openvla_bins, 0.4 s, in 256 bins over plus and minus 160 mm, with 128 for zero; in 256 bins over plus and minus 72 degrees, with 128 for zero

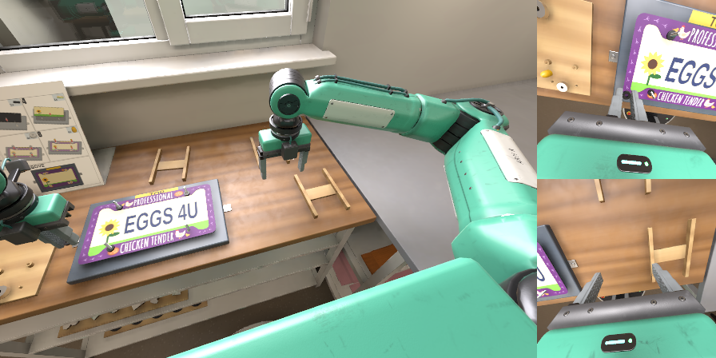R 37 -24 568, 0 66 75, 96 -21 18, 92. L -433 131 464, -1 66 75, 96 -21 19, 15. Base. Head -16 48. Camera 524, 0 -67 -75

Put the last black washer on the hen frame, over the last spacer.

128 128 128 128 128 128 214 205 114 140 128 128 128 21 128 128 128 128 128
